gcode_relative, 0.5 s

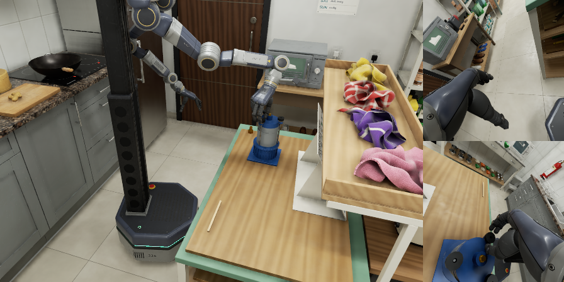R 555 -248 1034, 0 0 -100, -66 -75 0, 33, tips 15 23 124, 23 70 125, 6 70 125, -10 40 64, -21 39 58. L 191 289 797, 0 0 -100, -96 -29 0, 96, tips 15 12 123, 21 -106 124, 4 -106 125, -13 -107 122, -28 -104 102. Base. Camera 370 -1440 1655, -2 85 -53, 100 4 2

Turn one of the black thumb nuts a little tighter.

T1 G91 G1 X6.2 Y1.3 Z30.1 A0.0 B0.0 C5.3 S32.6
T1 M100 (ring) 0.0 0.0 1.8
T1 M100 (little) -0.2 -0.1 1.6
